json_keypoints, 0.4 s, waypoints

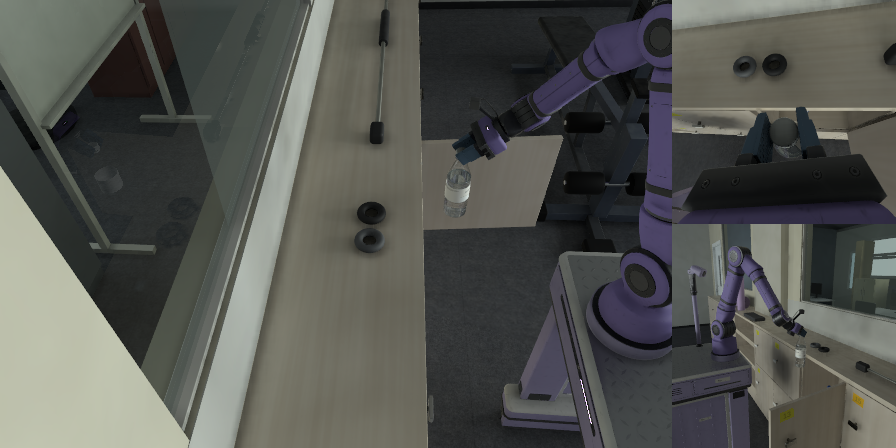R 613 -423 1158, 81 13 -57, 16 -99 0, 31. Camera 780 643 2023, 11 -68 -73, -99 -10 -6
{"arm": {"points": [515.7, -438.0, 1226.5, 608.8, -397.5, 1157.6, 616.9, -447.6, 1157.8]}}

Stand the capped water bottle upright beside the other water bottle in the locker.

{"arm": {"points": [513.6, -482.3, 1088.1, 610.8, -469.1, 1018.4, 611.6, -489.1, 1018.4]}}
